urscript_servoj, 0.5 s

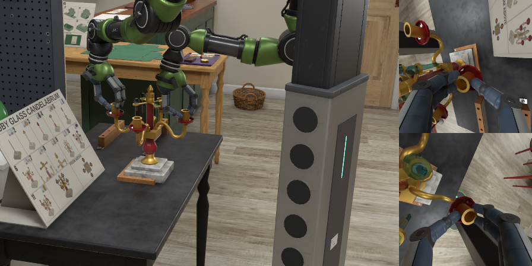R joints -29 -6 104 6 -83 154, 372 -79 963, -22 -33 -92, -54 -74 40, 20, tips 0 -18 144, 12 20 146, -12 19 146. L joints -22 37 43 -6 -69 -152, 591 1 962, -46 -4 -89, 89 7 -46, 20, tips 0 18 144, 12 -19 146, -12 -19 146. Torso joints 822. Base. Camera -648 1371 1491, 52 -79 -32, -83 -56 3
servoj([-0.5008, -0.1041, 1.8133, 0.1114, -1.4451, 2.6900]) # right
rq_move(215) # right
set_thumb([0.000, -0.018, 0.144]) # right
set_index([0.012, 0.020, 0.146]) # right
set_middle([-0.012, 0.019, 0.146]) # right
servoj([-0.3763, 0.6498, 0.7551, -0.1054, -1.2043, -2.6560]) # left
rq_move(215) # left
set_thumb([0.000, 0.018, 0.144]) # left
set_index([0.012, -0.019, 0.146]) # left
set_middle([-0.012, -0.019, 0.146]) # left
set_torso([0.822])
set_base([0.000, 0.000, 0.0000])

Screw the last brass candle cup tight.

servoj([-0.4757, -0.0940, 1.8011, 0.0479, -1.4190, 2.9529]) # right
rq_move(244) # right
set_thumb([0.000, -0.010, 0.142]) # right
set_index([0.012, 0.012, 0.144]) # right
set_middle([-0.012, 0.014, 0.144]) # right
servoj([-0.3905, 0.6568, 0.7420, -0.0253, -1.1652, -2.9553]) # left
rq_move(245) # left
set_thumb([0.000, 0.009, 0.142]) # left
set_index([0.012, -0.009, 0.143]) # left
set_middle([-0.012, -0.014, 0.144]) # left
